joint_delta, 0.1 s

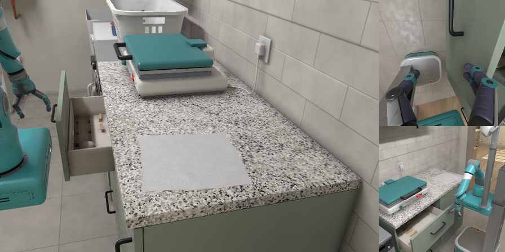R joints -91 39 104 -34 47 95, 108 396 215, 24 -1 -97, 97 1 24, 79, tips 0 -48 122, 10 46 123, -10 46 123. Torso joints 535. Camera 307 -814 747, 27 85 -46, 96 -28 4

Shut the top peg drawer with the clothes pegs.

R505550508473433565501t500499501i500501500m500501500
